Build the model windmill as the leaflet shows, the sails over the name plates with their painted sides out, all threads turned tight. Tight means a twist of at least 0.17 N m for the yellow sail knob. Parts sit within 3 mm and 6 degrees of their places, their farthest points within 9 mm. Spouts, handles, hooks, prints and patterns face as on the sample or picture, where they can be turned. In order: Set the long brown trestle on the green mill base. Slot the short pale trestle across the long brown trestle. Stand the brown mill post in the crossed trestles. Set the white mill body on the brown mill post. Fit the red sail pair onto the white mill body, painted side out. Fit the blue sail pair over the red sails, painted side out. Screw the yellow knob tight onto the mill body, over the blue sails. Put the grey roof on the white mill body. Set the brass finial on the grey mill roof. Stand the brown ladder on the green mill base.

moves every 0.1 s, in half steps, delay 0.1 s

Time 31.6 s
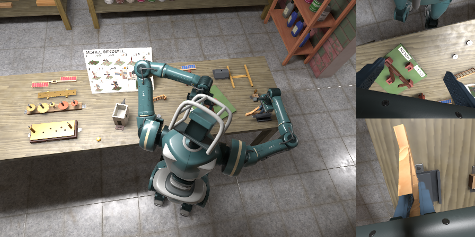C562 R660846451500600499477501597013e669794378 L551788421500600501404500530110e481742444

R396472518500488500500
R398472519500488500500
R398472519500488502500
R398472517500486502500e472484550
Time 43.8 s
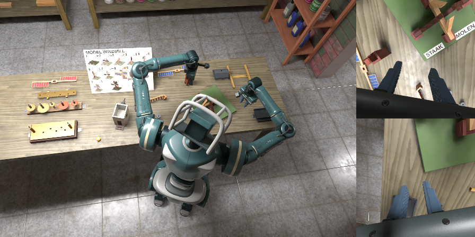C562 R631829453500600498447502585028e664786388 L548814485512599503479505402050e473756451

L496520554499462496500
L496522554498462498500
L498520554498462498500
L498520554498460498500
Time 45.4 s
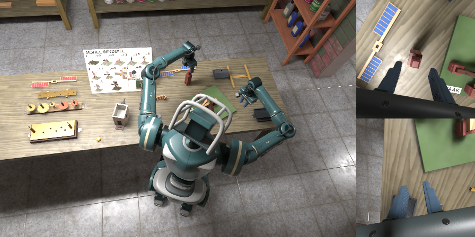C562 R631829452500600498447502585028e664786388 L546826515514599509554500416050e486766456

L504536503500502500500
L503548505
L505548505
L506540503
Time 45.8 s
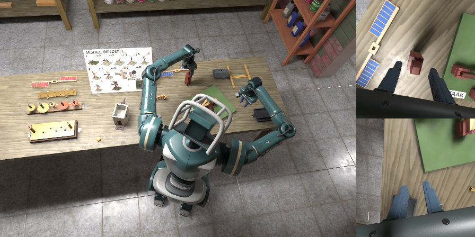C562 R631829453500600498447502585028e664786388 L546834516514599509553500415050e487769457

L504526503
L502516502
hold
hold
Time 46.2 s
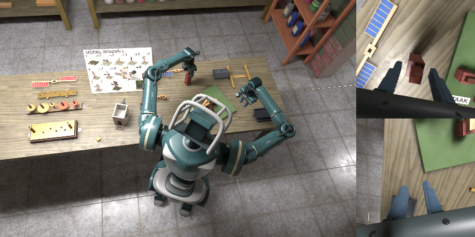C562 R631829453500600498447502585028e664786388 L547839517514599509553500415050e488773458

L500500500500500498460
L500500500500500498460
L500500500500500500460
L500500500500500500462
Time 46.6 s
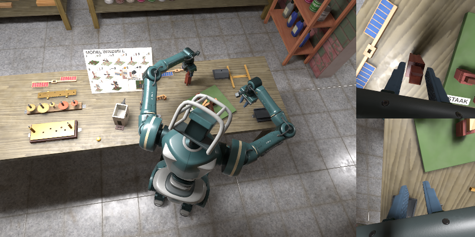C562 R631829453500600498447502585028e664786388 L547839517515598509553500415029e488773458

hold
hold
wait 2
L500490500
L500478498
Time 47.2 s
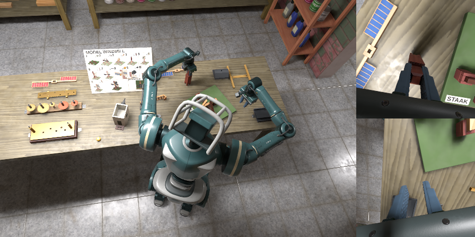C562 R631829453500600498447502585028e664786388 L547839517515598509553500415017e488773458

L505456493
L508438485
L514426474
L522420465
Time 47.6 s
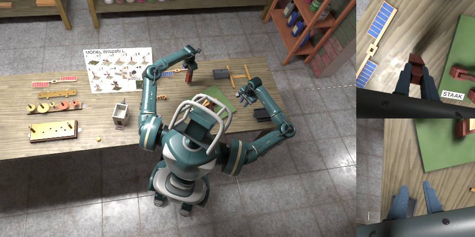C562 R631829453500600498447502585028e664786388 L548829514515598509553500415017e487766456

L528416452e503444482
L533414444
L536416439
L538422437
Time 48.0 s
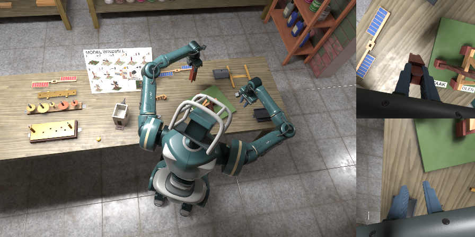C562 R631829452500600498447502585028e664786388 L554811504515598510553500415017e487755452

L541432433
L541446430
L544460424
L547472420
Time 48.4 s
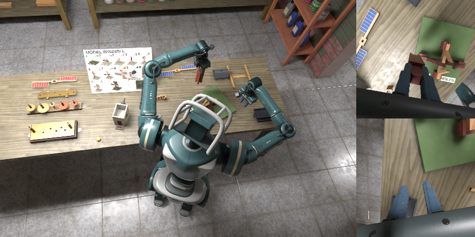C562 R631829453500600498447502585028e664786388 L562799491515598510553500415017e489749449

L549488417
L549502419500498502500
L544518424e527482484
L536528439498500500500e522488489
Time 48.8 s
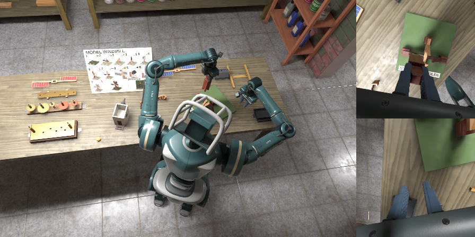C562 R631829453500600498447502585028e664786388 L573796472514598510554501416017e495742444

L525528459
L514520478
L505512491
L501504496
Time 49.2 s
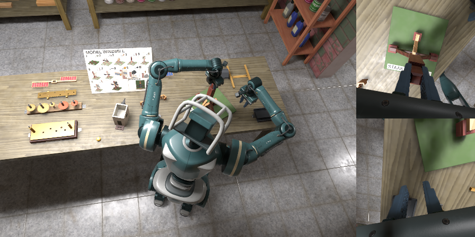C562 R631829453500600498447502585028e664786388 L578801464514599509553500415017e497742443

hold
hold
L502500502
L501504504
L501506504502498500500
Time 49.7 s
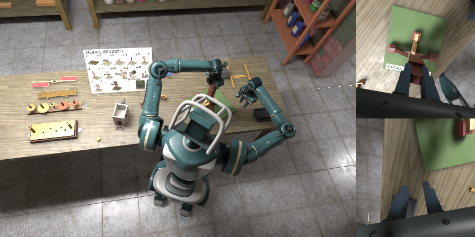C562 R631829453500600498447502585028e664786388 L578802464515599509553500415017e497742444

L501504504
hold
hold
hold
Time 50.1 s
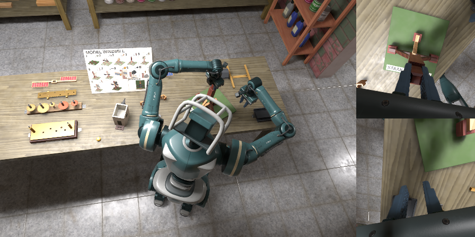C562 R631829453500600498447502585028e664786388 L578802465514598510554501416017e497742444

L498504500
L498508500
L500510500
L500512500
L500520500
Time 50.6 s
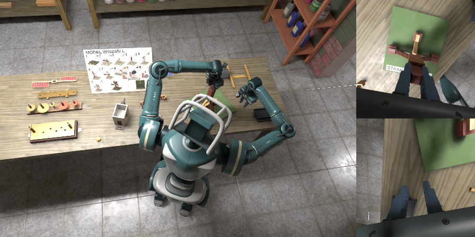C562 R631829453500600498447502585028e664786388 L578804465514598510554501416017e497743444

L500524500
L498522500
L500520500498500500500
hold
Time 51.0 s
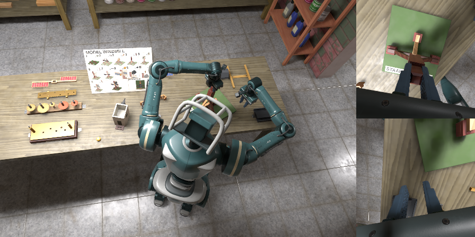C562 R631829452500600498447501585028e664786388 L578807465515598511554501416017e497744445

L500510500
hold
hold
L498508500
L498510500
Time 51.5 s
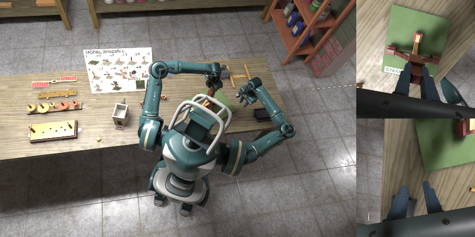C562 R631829452500600498447502585028e664786388 L578808465515598510554501416017e497744445

L498516500
L498520500
L498520500
L500520500
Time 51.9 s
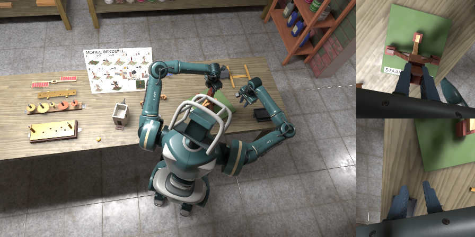C562 R631828452500600498447501585028e664786388 L578809465516598511554500416017e497745446

L500520500
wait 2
L500510500
L498502500500500498500
L490500496505500493500
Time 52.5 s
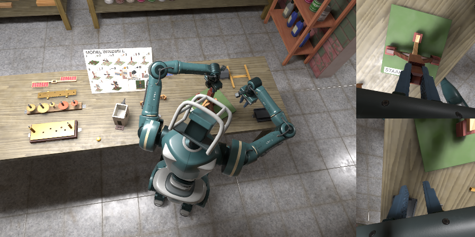C562 R631829452500600498447501585028e664786388 L578809465516598511554501416017e497745446

L485502492508500487500
L481502489510500485500
L481504489508500487500
L489510494503500492500
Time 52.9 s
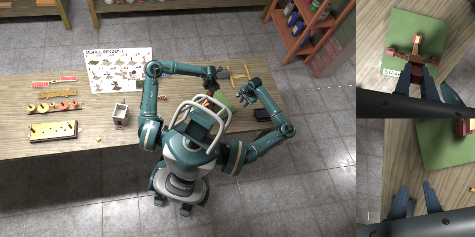C562 R631829452500600498447501585028e664786388 L575809463525595517554501416017e487742445

L494520497
L498526500
L498528500
L498522498
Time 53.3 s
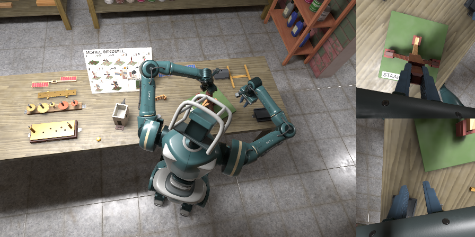C562 R631829452500600498447501585028e664786388 L574812463529594518554500416017e486743445

hold
hold
hold
L504516503492500511500
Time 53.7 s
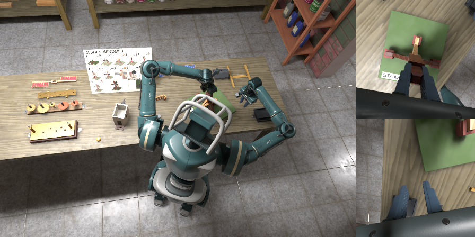C562 R631829452500600498447501585028e664786388 L574812463528594519554500416017e487743445

L511516508489500519500
L517512511487500520500
L517506511489500519500
L509518505494500511500
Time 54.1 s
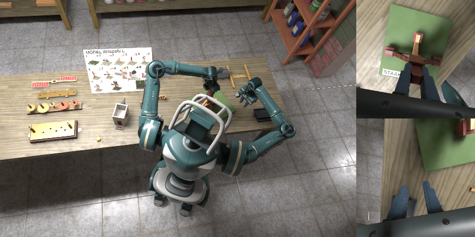C562 R631829452500600498447502585028e664786388 L577813465517598511554500416017e496746447

L504528503497500506500
L500526500
hold
hold
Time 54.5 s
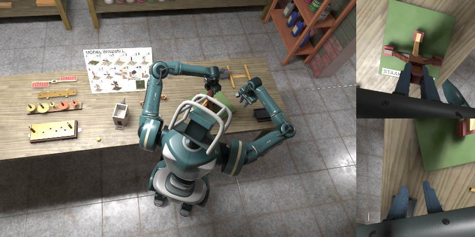C562 R631829452500600498447501585028e664786388 L578817465515598510554500416017e498747447

hold
L500510500
L500516500
L500524500
L500528500
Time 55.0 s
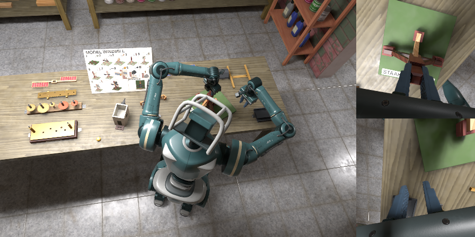C562 R631829452500600498447501585028e664786388 L578818465515598510554500416017e498748447

L500530500500500500500
L500528500e506504501
L500522500
L500514500
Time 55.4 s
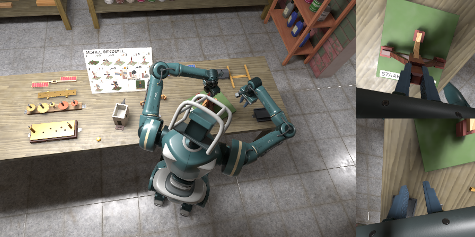C562 R631829452500600498447502585028e664786388 L578823465515598510554500416017e498749448

L500510502
hold
hold
hold
L500510500
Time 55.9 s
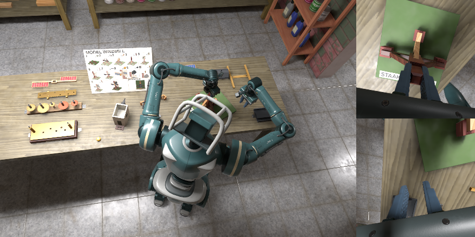C562 R631829452500600498447501585028e664786388 L578824465515598510554500416017e498749448

L502514500
L502520500
L500524502
L500522502
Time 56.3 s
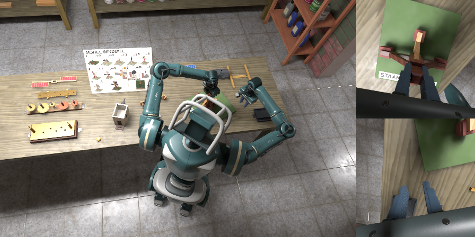C562 R631829452500600498447501585028e664786388 L578826465515598510554500416017e499750449

L502518502
hold
L502516502
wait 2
L500508500
L500502500500500500519
